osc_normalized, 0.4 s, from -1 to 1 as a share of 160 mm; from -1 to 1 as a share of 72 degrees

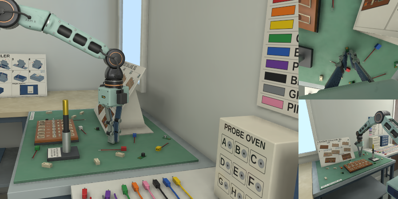R 606 -6 34, 0 0 -100, 85 52 0, 11. Base. Camera 396 -974 374, 33 92 -20, 94 -33 3

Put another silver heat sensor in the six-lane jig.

[-0.004, 0.006, 0.049, 0.000, 0.000, 0.014, 0.89, 0.000, 0.000, 0.000]
